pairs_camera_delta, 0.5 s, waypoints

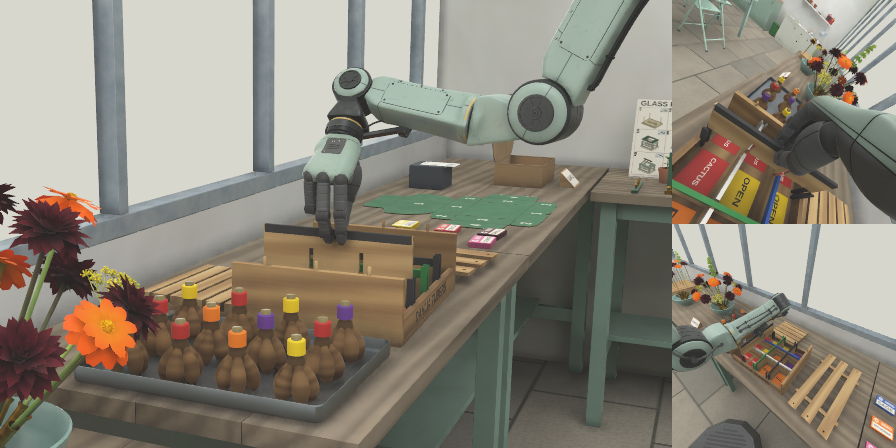R 1 14 1534, -4 99 14, -33 12 -93, 2, tips 20 45 148, 31 66 150, 9 66 150, -13 52 68. Base. Camera 467, 1 -98 -20

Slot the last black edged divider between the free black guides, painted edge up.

position x=+0 y=+12 z=+3 rotation rx=+0.1 ry=+0.0 rz=+0.1 grip=-2 thumb thumb_x=+2 thumb_y=+9 thumb_z=-3 index index_x=-1 index_y=-5 index_z=-2 middle middle_x=-1 middle_y=-5 middle_z=-2 ring ring_x=+0 ring_y=+0 ring_z=+0 | base forward=+0 left=+0 turn_left=+0.0
